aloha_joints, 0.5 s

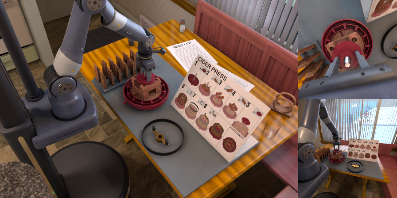R joints -2 35 99 0 46 2, 466 14 907, 0 0 -100, 1 -100 0, 53. Torso joints 513. Base. Camera -15 -916 1862, 32 60 -73, 88 -48 0
[-0.036, 0.608, 1.723, -0.003, 0.811, 0.026, 0.48, 0.513, 0.000, 0.000, 0.000]

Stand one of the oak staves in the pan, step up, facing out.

[-0.036, 0.566, 1.721, 0.004, 0.851, 0.064, 0.49, 0.513, 0.000, 0.000, 0.000]
